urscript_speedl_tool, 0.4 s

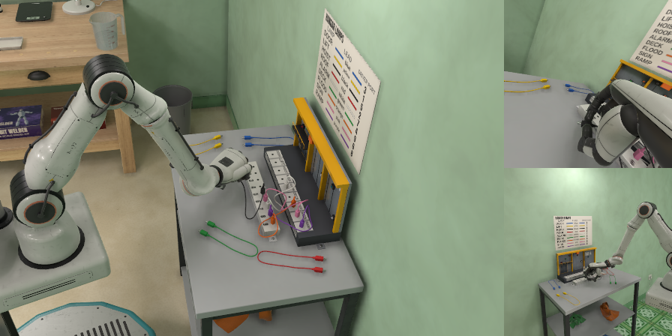R -23 1187 1330, 11 90 41, 57 -40 72, 0, tips 25 52 154, 28 79 157, 9 64 89, -14 61 79, -31 59 72. Base. Camera 2033, 3 65 76, 100 -4 0

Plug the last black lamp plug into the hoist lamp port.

speedl(in_tool([-0.047, 0.069, -0.009, -0.20, -0.63, -0.13]), a=5)
rq_move(255)
set_thumb([0.000, 0.000, 0.000])
set_index([0.000, 0.000, 0.000])
set_middle([0.000, 0.000, 0.000])
set_ring([0.000, 0.000, 0.000])
set_little([0.000, 0.000, 0.000])
set_base([0.000, 0.000, 0.000])
